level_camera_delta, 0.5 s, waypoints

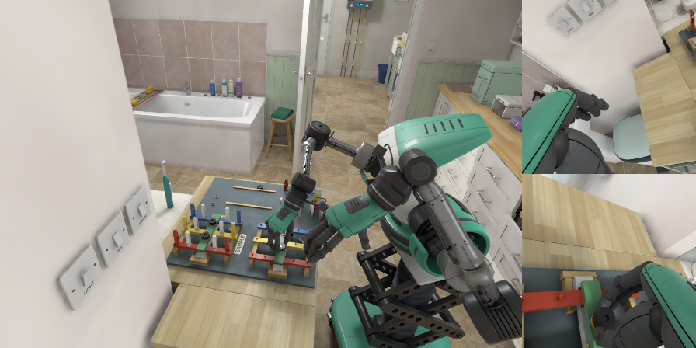R 70 759 762, 0 100 -1, -75 0 -66, 19, tips 14 28 125, 24 62 126, 6 62 125, -10 43 56, -22 42 51. L 158 466 465, 0 100 0, 100 0 9, 96, tips 15 12 123, 21 -106 124, 4 -106 125, -13 -107 122, -28 -104 102. Base. Camera 831, 0 53 85, 100 -1 0

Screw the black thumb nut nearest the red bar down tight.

R500502499501623500485t505522493i498489496m500491496r500500500l501500500 L500500500 B500500500
